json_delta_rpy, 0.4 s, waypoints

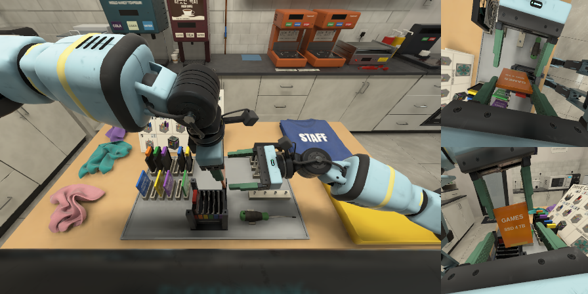R 370 -34 231, 2 99 -17, 99 1 17, 88. L 364 4 270, 17 -16 -97, -99 -1 -17, 69. Base. Head 0 46. Camera 117 -1 586, 69 0 -72, 0 -100 0

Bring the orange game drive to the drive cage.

{"right": {"position": {"x": 0.1, "y": 2.4, "z": -0.8}, "rotation": {"roll": -0.2, "pitch": -0.1, "yaw": 0.1}}, "left": {"position": {"x": -0.4, "y": -1.4, "z": -0.5}, "rotation": {"roll": -0.2, "pitch": -0.1, "yaw": 0.0}, "grip": 0.54}, "base": {"forward": -0.3, "left": -0.2, "turn_left": 0.0}, "head": {"pan": 0.1, "tilt": 0.0}}
